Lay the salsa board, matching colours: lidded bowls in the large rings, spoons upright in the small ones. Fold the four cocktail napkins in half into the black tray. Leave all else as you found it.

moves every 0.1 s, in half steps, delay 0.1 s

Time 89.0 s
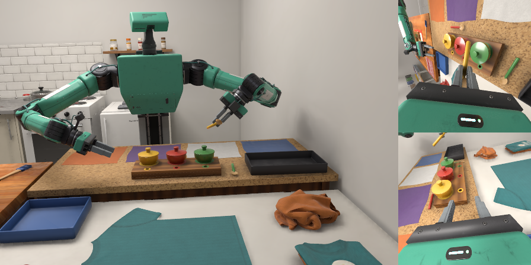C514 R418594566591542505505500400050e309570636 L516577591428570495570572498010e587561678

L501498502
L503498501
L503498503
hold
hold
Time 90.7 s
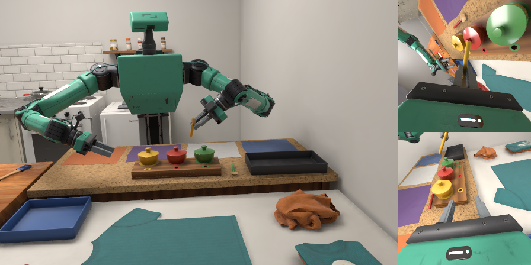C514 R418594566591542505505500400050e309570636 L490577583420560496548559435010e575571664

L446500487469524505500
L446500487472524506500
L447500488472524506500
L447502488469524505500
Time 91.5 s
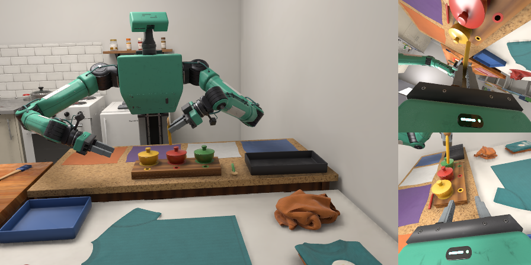C514 R418594566591542505505500400050e309570636 L468578577415553502514525404010e559578651

L447502488470524507500
L444512487470526507500
L441524489471524504500
L446546496479516503500
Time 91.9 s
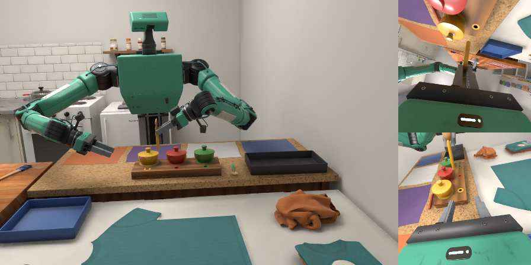C514 R417594566591542505505500400050e309570636 L454582573414551507494503400010e549581646

L455564502490508502500
L469562505496502502500
L482544504
L491522504
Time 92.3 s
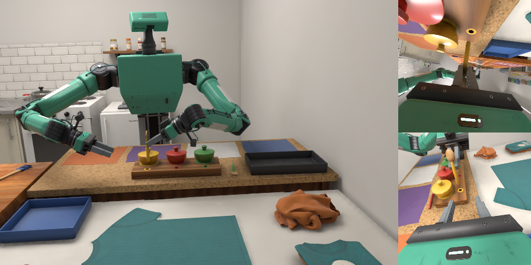C514 R417594566591542505505500400050e309570636 L448593574414550507492500400010e544587647

hold
hold
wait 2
L501504502
L500508500
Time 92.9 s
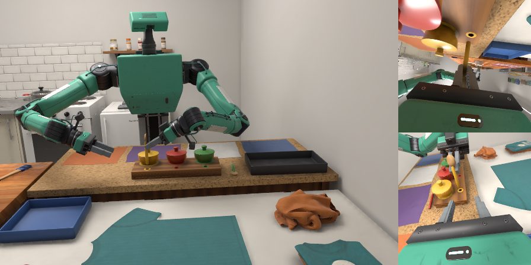C514 R417594566591542505505500400050e309570636 L448594574414550507492500400010e543588647

L500512500500502500500
L502510499
L500510500
L500506500
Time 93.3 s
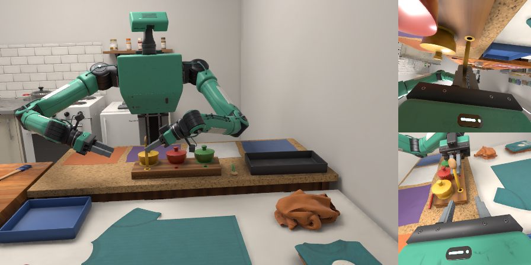C514 R417594566591542505505500400050e309570636 L448597573414550508491500400010e542588647

L501502502
hold
hold
L501500502
L501504502
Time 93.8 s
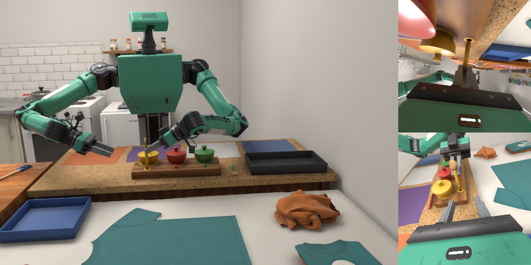C514 R417594566591542505505500400050e309570636 L448597573414550508491500400010e542589647

L501506502e501498497
L501508502
L503508501
L502508504
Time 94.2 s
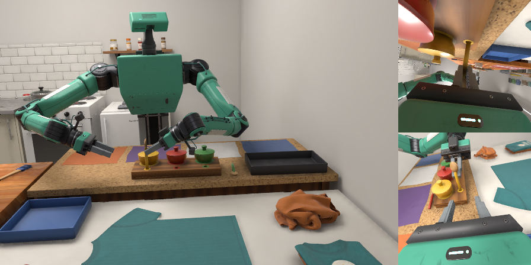C514 R417594566591542505505500400050e309570636 L447599573414550508491500400010e542589647

L502508504
L502506504
L501508502
L501508502
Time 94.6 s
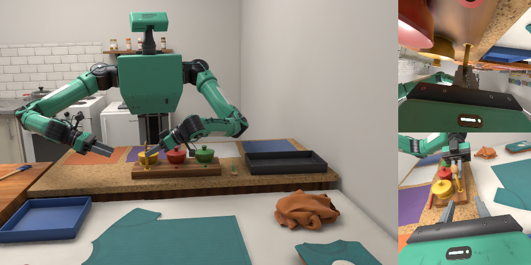C514 R417594566591542505505500400050e309570636 L447601573414550508491500400010e542590647

L501508502
L502506504
L502508504
L503508503
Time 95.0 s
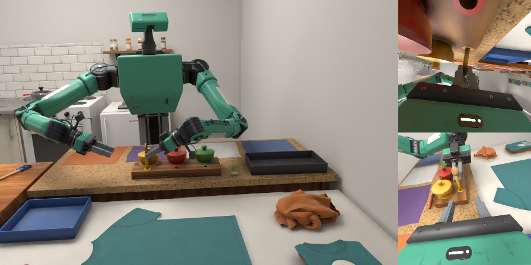C514 R417594566591542505505500400050e309570636 L448603573414550508491500400010e542590648

L501508502
L501508502
L501506502
L501498502
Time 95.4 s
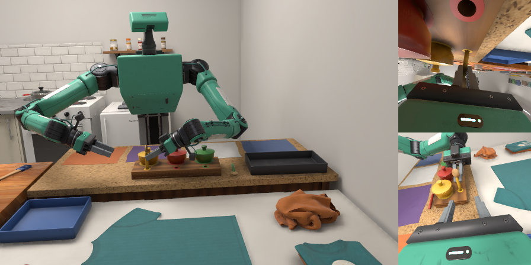C514 R417594566591542505505500400050e309570636 L448604573414550508491500400010e542591648

hold
hold
hold
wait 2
L502498504500500500514
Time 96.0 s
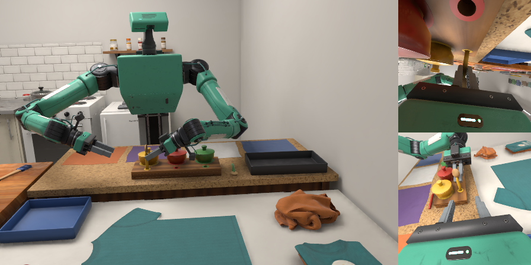C514 R417594566591542505505500400050e309570636 L447604573414550508491500400010e542591648

hold
hold
hold
hold
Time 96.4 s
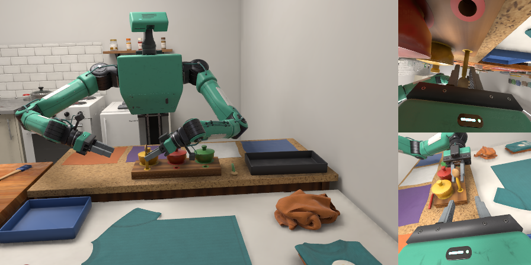C514 R417594566591542505505500400050e309570636 L447604573414550508491500400024e542591648

hold
L509494500
L530482500
L548472499
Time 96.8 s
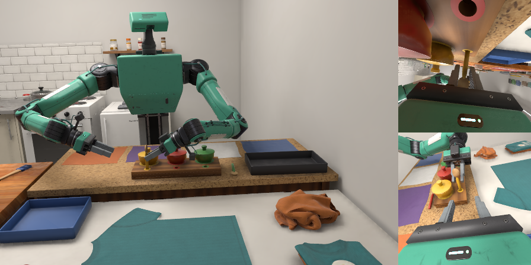C514 R417594566591542505505500400050e309570636 L449604573414550508491500400024e543590648

L548470499
L537476499
L518486501
L507494501
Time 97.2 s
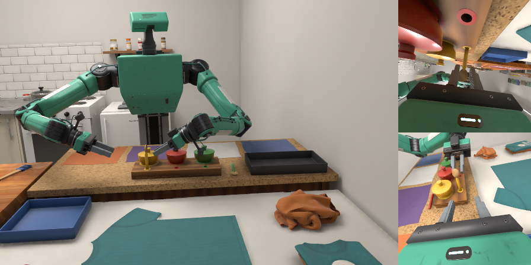C514 R418594566591542505505500400050e309570636 L457599572414550508491500400024e547588649

hold
hold
R501496502
R501488502e505492496 L501488502e499488498
R501474502e505478496 L501474502e499474498
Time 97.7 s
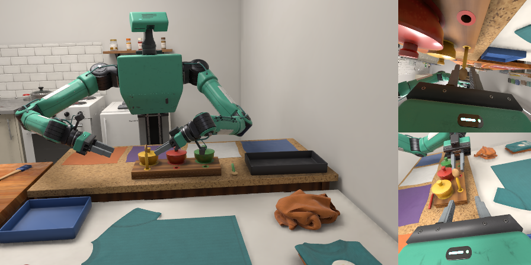C514 R417594566591542505505500400050e309570636 L457599572414550508491500400024e547587649

R502460504e505464496 L502460504e499462498
R502448504e503458497 L500450504e498456496
R502446504e505458496 L500446504e498456496
R501450502e505460496 L501450502e497456497
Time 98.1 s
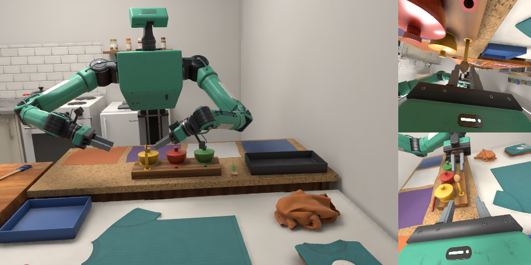C514 R417585566591542505505500400050e309561636 L457590572414550508491500400024e547579649

R501456502e505460496 L501458502e497458497
R501460502e505462496 L501460502e495460498
R502460504e505462496 L501460502e496460500
R502456504e505460496 L502456504e497458499
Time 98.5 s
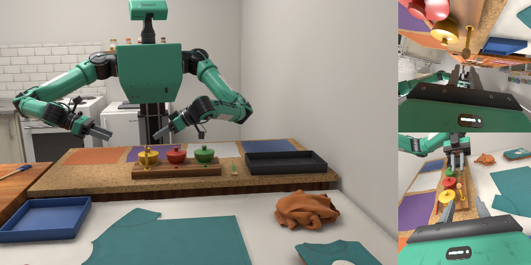C514 R417577566591542505505500400050e309552636 L457581572414550508491500400024e547570649

R502454504e505460496 L502456504e497458499
R501456502e505462496 L502458504e497458497
R501458502e505462496 L501458502e497458497
R501460502e505462496 L501458502e497460497
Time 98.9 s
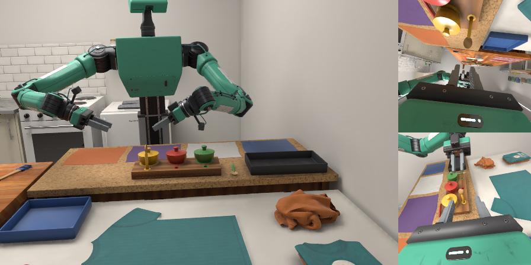C514 R417568566591542505505500400050e309544636 L457572572414550508491500400024e547561649

R502466504e505466498 L501464502e496464500
R502474504e507470497 L501476502e494468501
hold
hold
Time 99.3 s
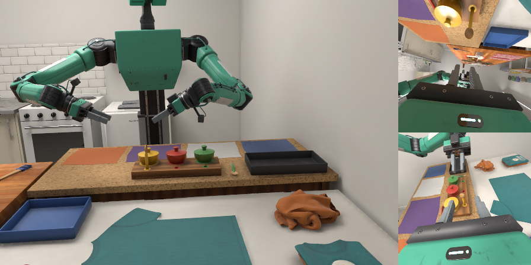C514 R417562566591542505505500400050e309537636 L457566572414550508491500400024e547555649

hold
hold
R501496502
L502496505500498500503
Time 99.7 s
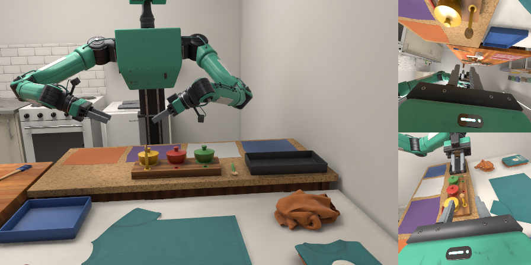C514 R417562566591542505505500400050e309538636 L457566572414550508491500400024e547556649

L502498510506492499500
L504502514514486498500
L504504520523480497500
L503506523526474495500
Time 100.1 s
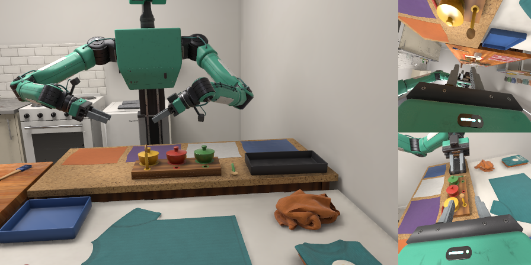C514 R417562566591542505505500400050e309538636 L457567574414551505498507400027e550556652

L504508524529472496500
L504506524529474496500
L504506524529474496500
L502506525529474496500
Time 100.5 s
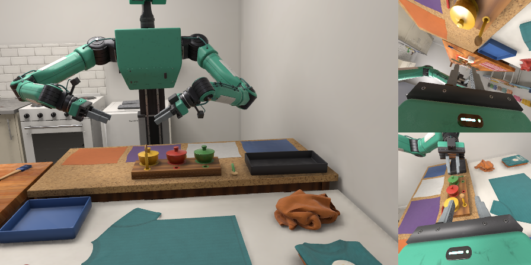C514 R417562566591542505505500400050e309538636 L458568578415553499518527405027e554557656

L505508526529472496500
L505506526529472496500
L504508524529474496500
L504508524529474496500
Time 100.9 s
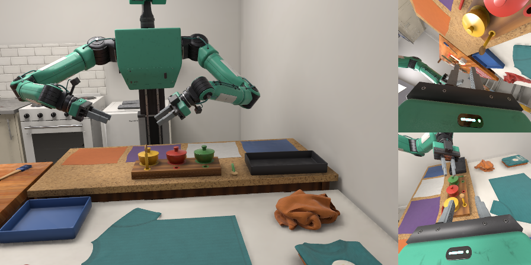C514 R417562566591542505505500400050e309538636 L459570583418557494537545419027e559557660

L504508524528474494500
L505506526528474494500
L505506526529474496500
L505508526529472496500
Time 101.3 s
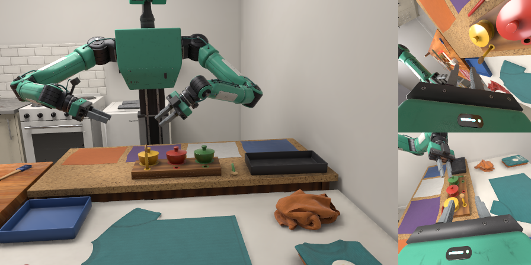C514 R417562566591542505505500400050e309538636 L459572588422562491553558438027e562556663

L503508527529472496500e514490507
L502508525529472496500
L504508524529474496500
L502508525529474496500
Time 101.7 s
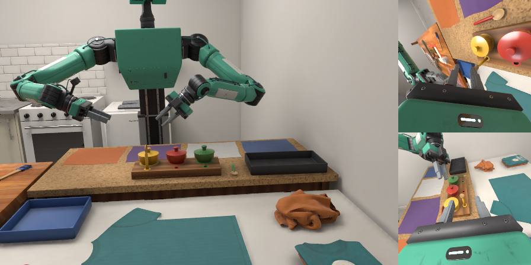C514 R417562566591542505505500400050e309538636 L460574593426566488565567464027e565555665

L502508523527472497500
L502510523528470499500
L501510522526470499500
L500510520526472499500
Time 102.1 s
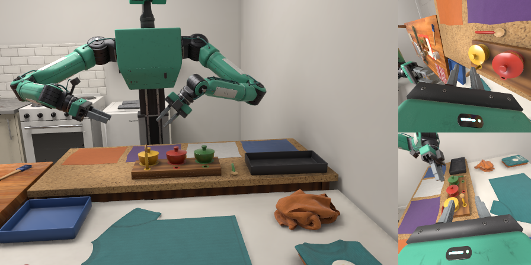C514 R417562566591542505505500400050e309538636 L460576597430570488571570492027e566555667

L498510521526472499500
L497510519523474498500
L499506512513484499500
hold
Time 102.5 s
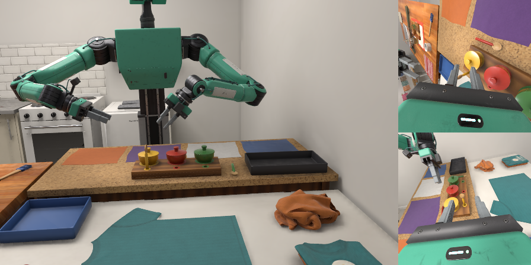C514 R417562566591542505505500400050e309538636 L460579601433573486571568518027e566556668

hold
L500504509511488500500
L498510516522476501500
L495512518524470500500
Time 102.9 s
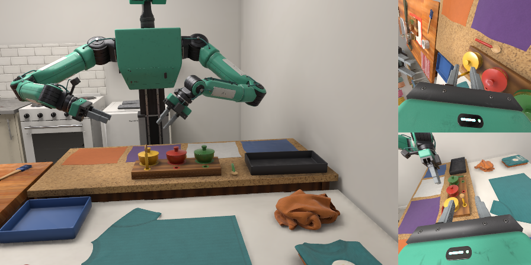C514 R417562566591542505505500400050e309538636 L460580602434574486570567526027e566557668

L494512516524468500500
L494514516524468500500
L494514516522468501500
L494514516522468501500
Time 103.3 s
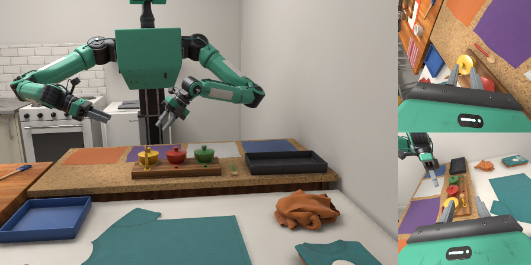C514 R417562566591542505505500400050e309538636 L458583605437576485560560553027e564560670

L491514515523468503500
L490514513523468503500
L490514513521466502500
L492516512521466502500
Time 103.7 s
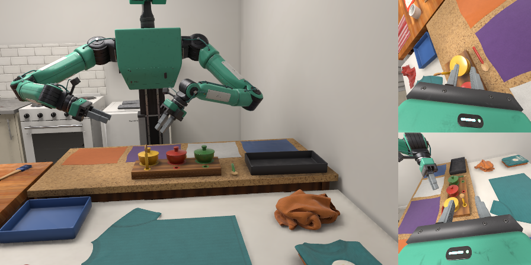C514 R417562566591542505505500400050e309538636 L457586607440578483544550574027e562564671

L492516512521466502500
L490516511521468502500
L490516511521468502500
L491516510522466501500
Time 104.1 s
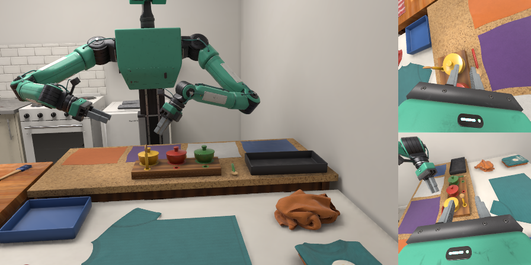C514 R417562566591542505505500400050e309538636 L454590609444580481524538589027e558568673

L490516513522466501500
L490516513521466502500e480518504
L490516513521466502500e482518504
L490518513521466502500
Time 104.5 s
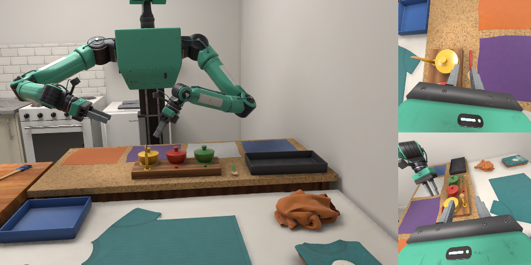C514 R417562566591542505505500400050e309538636 L452593611448583480500523597027e554572674

L492522512521466502500
L491526510521466502500
L491534509521468502500
L493548503516474502500e458540529
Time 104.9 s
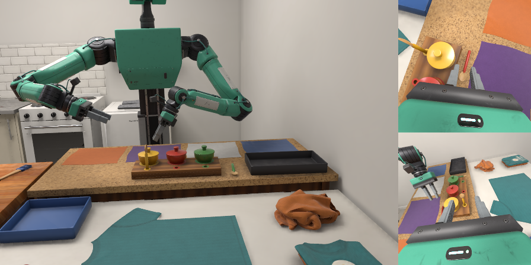C514 R417562566591542505505500400050e309538636 L450599613451585481476508597027e549578677

L496560500512480501500e447552548
L499560498506490499500e451546548
L501548497e470526531
L502526499
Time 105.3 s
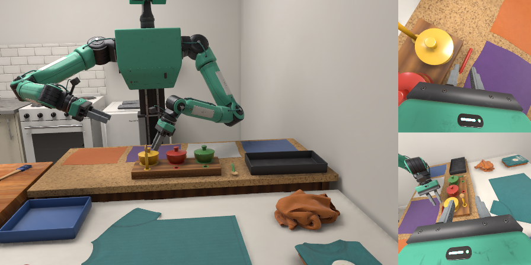C514 R417562566591542505505500400050e309538636 L449610613453587482464500593027e540586685

hold
hold
hold
L497518499
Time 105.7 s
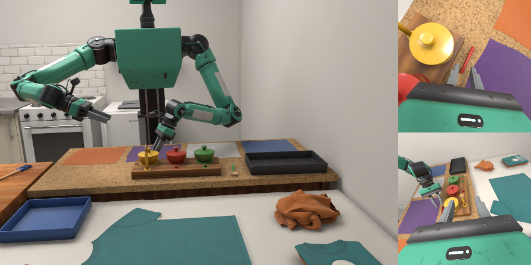C514 R417562566591542505505500400050e309538636 L449613613453587482464501593027e540586686

L495534498501502502500
L495538498
L497528497
L497514499
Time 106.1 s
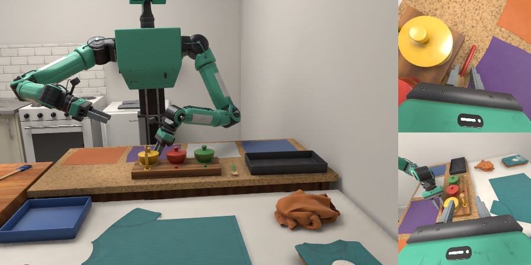C514 R417562566591542505505500400050e309538636 L448620612453586483465500594027e538588687

hold
L502498504
hold
hold
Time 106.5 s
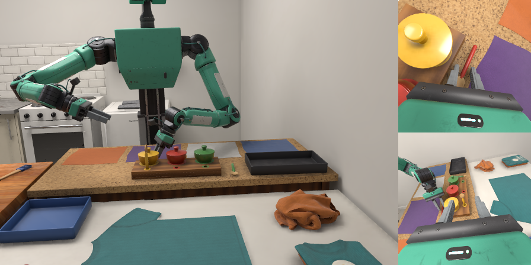C514 R417562566591542505505500400050e309538636 L448620612453586482465500594027e538588687

hold
L501500502
L501502502
L501504502
L501506502
L501506502
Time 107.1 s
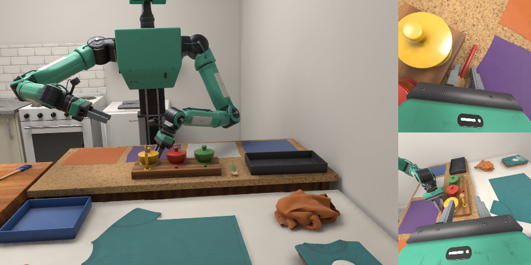C514 R417562566591542505505500400050e309538636 L448621612453586483465500594027e537588687

L501506502
L503506503
L503506503
L501498502
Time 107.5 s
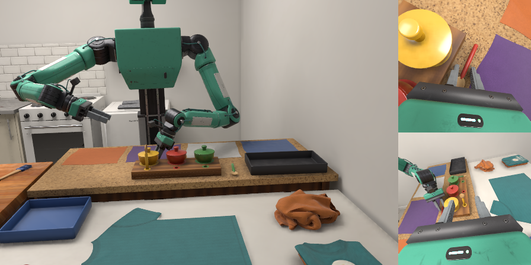C514 R417562566591542505505500400050e309538636 L448622612452586482465500594027e537588688

hold
hold
hold
hold
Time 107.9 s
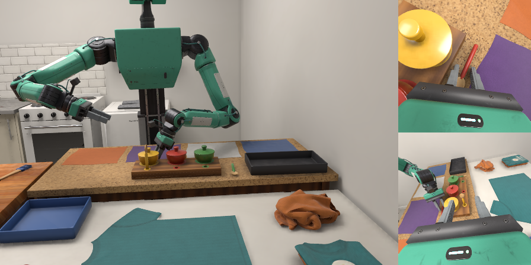C514 R417562566591542505505500400050e309538636 L448622612453586483465500594027e537588688

hold
L503498503500500500473
hold
hold
hold
